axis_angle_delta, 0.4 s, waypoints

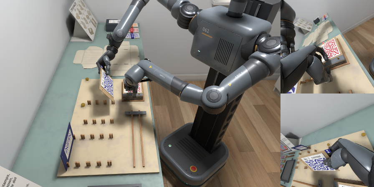R 509 -364 174, 34 85 -40, 69 -51 -51, 0, tips 16 39 124, 24 54 125, 6 54 124, -13 42 57. L 420 -234 83, -2 1 -100, 35 94 0, 14, tips 17 -25 108, 26 -67 109, 6 -44 73, -13 -40 65. Base. Camera 924 459 814, -48 -59 -65, -80 60 3

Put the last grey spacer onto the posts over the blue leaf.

right position: -8.1 -2.7 -0.6; rotation: 0.48 0.87 -0.09 25.3; thumb: 0.4 2.8 -1.3; index: -0.1 -1.7 -0.7; middle: 0.0 -1.1 -0.6; ring: 0.0 -0.1 0.0
left position: 4.4 8.0 3.3; rotation: -0.26 -0.42 -0.87 3.0; gripper: 1.3; thumb: 0.0 0.0 -0.1; index: 0.0 0.0 0.0; middle: 0.0 0.0 0.0; ring: 0.0 0.0 0.1
base: 0.0 0.0 0.0
